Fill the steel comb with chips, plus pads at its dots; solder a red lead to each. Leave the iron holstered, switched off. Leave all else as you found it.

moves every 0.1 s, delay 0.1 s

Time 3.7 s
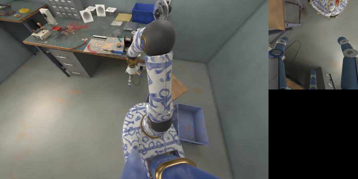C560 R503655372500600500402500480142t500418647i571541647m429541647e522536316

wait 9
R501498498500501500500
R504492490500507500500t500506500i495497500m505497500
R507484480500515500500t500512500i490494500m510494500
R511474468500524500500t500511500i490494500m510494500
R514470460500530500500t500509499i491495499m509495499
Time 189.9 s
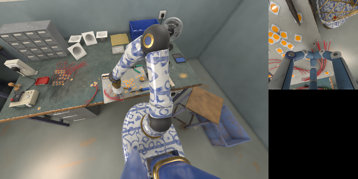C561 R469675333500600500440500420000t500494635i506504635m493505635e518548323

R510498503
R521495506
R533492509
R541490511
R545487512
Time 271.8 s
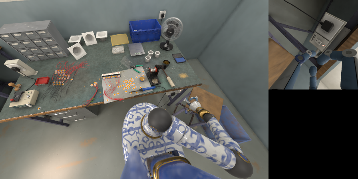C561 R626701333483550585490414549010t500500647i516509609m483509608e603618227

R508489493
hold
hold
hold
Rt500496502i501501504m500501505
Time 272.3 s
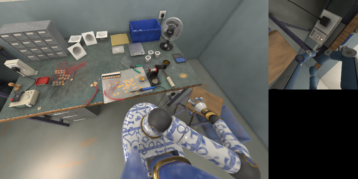C561 R631694328483550585490414549010t500500647i516509609m483509608e602613225

Rt500476507i509505520m492505521
Rt500453508i529517536m471517537
Rt500436501i543525533m457525533
Rt500445494i544526516m456526516
Rt500464491i528516502m472516502
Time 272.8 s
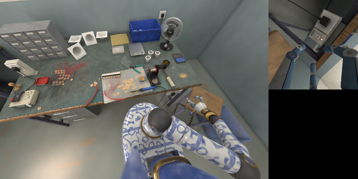C561 R631694329483550585490414549080t500454655i542524644m458524645e602614225

Ri513508498m487508498
hold
hold
R500485500495500499500t500507500i495497500m505497500
R499469501490500497500t500513500i490494500m510494500
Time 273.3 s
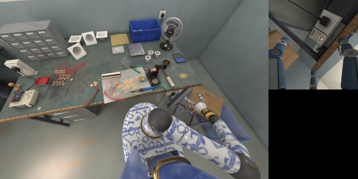C561 R631694329483550585490414549142t500418646i571541646m429541647e602614225

R498453504484500495500t500513500i490494500m510494500
R498443505480499495500t500509500i491494500m509495500
R496437508477498494500t500506500i490494500m509495500
R493438510476497493500t500504500i490494500m509495500
R488442516474494493500t500504500i490494500m509495500
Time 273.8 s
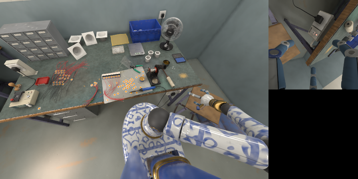C561 R630671330487574566483432572115t500435647i556532647m444533647e599574239

R481448521474491492500t500506500i490494500m509495500
R467462525479487493500t500508500i490494500m509494500
R453478526484484495500t500508500i490494500m509494500
R445489523488483496500t500508500i490494500m510494500
R442493522491482497500t500508500i489494500m510494500
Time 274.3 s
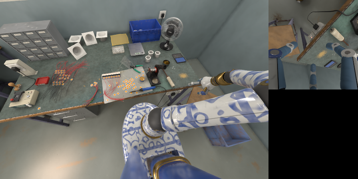C561 R617649339490595531462468587086t500444647i541523647m457525647e580544269

R440494519493481497500t500508500i495497500m510494500
R441495517494481497500t500510500i495497500m505497500
R440496515494481497500t500512500m504498500
R439497513494480497500t500503500i495497499m505497499
R439498510494478497500t500512497i483490494m518490494
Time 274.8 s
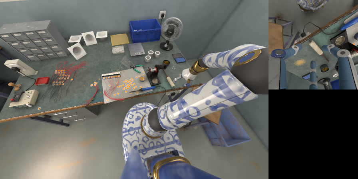C561 R590647348490598516436481575062t500457647i532518647m468518647e566537280

R438500506495477497500t500504500i500501500m500500499
R439503501496479497500t500510498i493496498m507496498e484496509
R439507497497482498500t500499501i508505502m492505502
R441512493497484498500
R442516491498486498500
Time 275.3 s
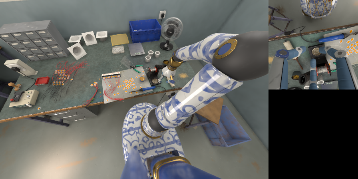C561 R558647351493600503412492547040t500469645i523513645m477513645e555534286

R445524490499489499500
R453530490499492500500
R471534494499495500500
R488532498
R498520499500500501500
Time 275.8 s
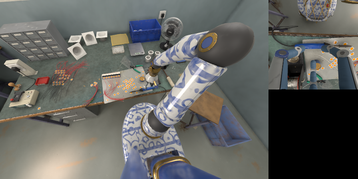C561 R531659346496600499404496528052t500466646i529517646m471517646e552536298

hold
hold
hold
hold
R500500500
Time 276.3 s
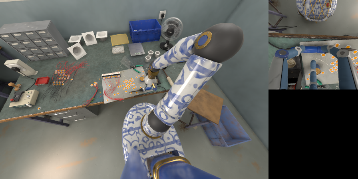C561 R529666346495600499404496527052t500466646i529517646m471517646e553538302

hold
hold
R500512500
R500524501
R499524501
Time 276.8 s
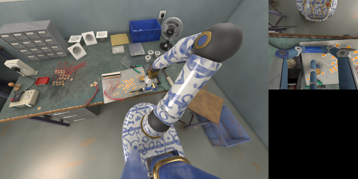C561 R529667346495600499404496528052t500466646i529517646m471517646e553539304

R499515500
R500508499
R500505500
R500503500
hold
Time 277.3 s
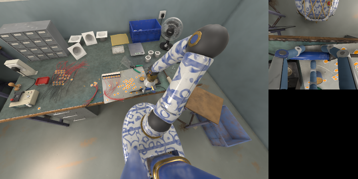C561 R529675346495600499404496528052t500466646i529517646m471517646e553543311

hold
hold
R500500500500501500500m508495502
Rm509495501
Rm510494500
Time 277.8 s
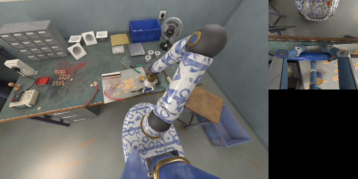C561 R529676346496600499404496528052t500466646i529517646m471517646e553543311

Rm512493498
Rm512493497
Rm512493497
Rm513492496
Rm513492495
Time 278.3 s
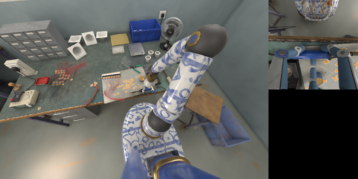C561 R529676346495600499404496528043t500465647i531516646m485509647e553543311

Rm512493495
Rt500502500i497503500m510494495
Ri496503500
hold
hold
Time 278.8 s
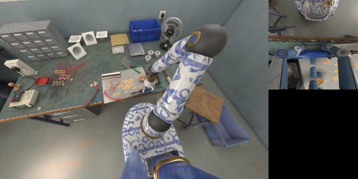C561 R529676346495600499404496528042t500464647i532515646m486508648e553543311

hold
hold
hold
hold
hold
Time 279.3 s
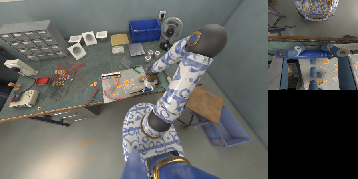C561 R529676346496600499404496528042t500464647i532515647m486508648e553543311

R500497500
R500495500
R500492499
R500491499
R500493500
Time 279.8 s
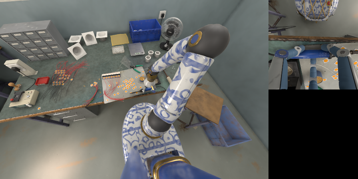C561 R529674346495600499404496528042t500464647i532515647m486508648e553542310

hold
R500499500
hold
hold
R500490500
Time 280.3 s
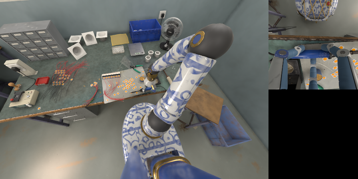C561 R529672346495600499404496528042t500464647i532515647m486508648e553541308

R499479501
R497468501501501499500
R492463502500502498500
R482462504500505496500e480486476
R474465506501509495500
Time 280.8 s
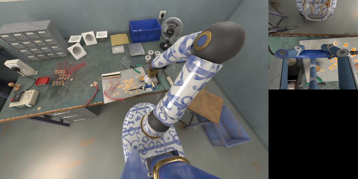C561 R528661346497600500405497530043t500464647i532515647m486508648e549536298

R468471507501512493500
R465474508501514491500
R462479510500517489500
R461483510499520488500
R462489510498523487500
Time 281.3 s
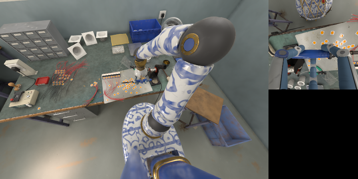C561 R512645350511599500414510550042t500464647i532515647m486508648e537532296

R466494509498524486500
R470498508497524485500
R472500507495524486500
R473502507494525486500
R475502507493525487500
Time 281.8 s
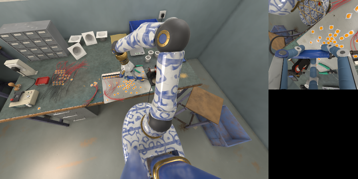C561 R495642354533593485447531579042t500464647i532515647m486508648e526542317

R476502508491524488500
R477502507490524489500
R478503507489524489500e478541530
R479503507489523491500
R484503506490520493500
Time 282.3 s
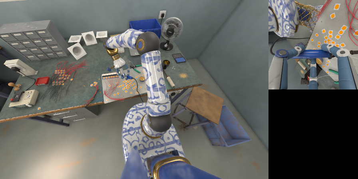C561 R483643357539580454494552585042t500464647i532515647m486508648e512561334

R488502504492515495500
R494501502496508497500
hold
hold
hold
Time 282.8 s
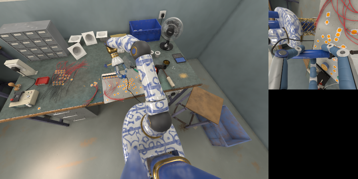C561 R477643359533571438517561578042t500464647i532515647m486508648e507573340

R500500500
hold
hold
hold
hold
